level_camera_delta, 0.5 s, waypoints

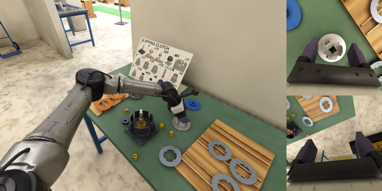R 320 176 109, 0 100 0, 52 0 -86, 94. L 212 539 478, 59 81 -7, -12 0 -99, 72. Base. Camera 613, 0 65 76, 100 0 0

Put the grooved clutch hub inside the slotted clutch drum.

R500500500 L499523500 B500500500
